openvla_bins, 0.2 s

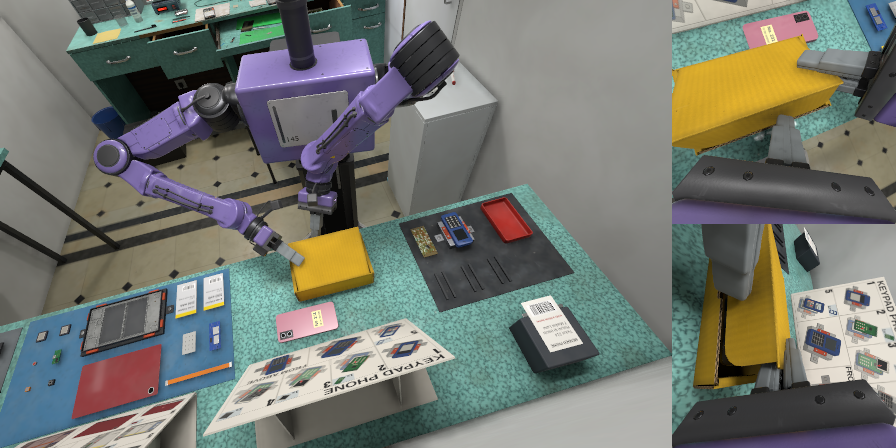R -101 96 818, 81 58 4, 9 -7 -99, 8. L -56 25 857, -7 90 43, -96 -18 23, 0. Base. Camera 821, -10 -56 -82

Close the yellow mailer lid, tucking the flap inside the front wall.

128 128 128 128 128 128 0 128 128 128 128 128 128 0 128 128 128
